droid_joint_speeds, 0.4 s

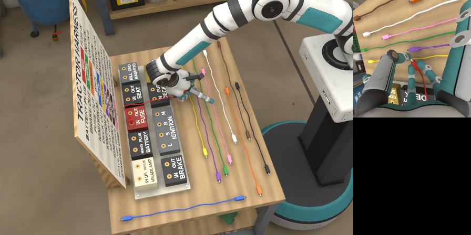R joints 3 54 79 -20 74 -17, 583 -111 45, -43 -30 -85, 79 32 -52, 20, tips 0 -18 147, 112 -37 130, 12 15 147, -12 13 146, -111 -36 131. Torso joints 745. Base. Camera 731 747 1171, -6 -55 -84, -98 18 -5

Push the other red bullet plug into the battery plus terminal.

[-0.04, 0.11, -0.07, -0.10, 0.06, 0.01, 0.97, 0.000, 0.000, 0.000, 0.000, 0.000, 0.000, -0.003, 0.000, 0.000, 0.003, 0.005, 0.001, 0.000, 0.000, 0.000, 0.000, 0.000, 0.000, 0.000]
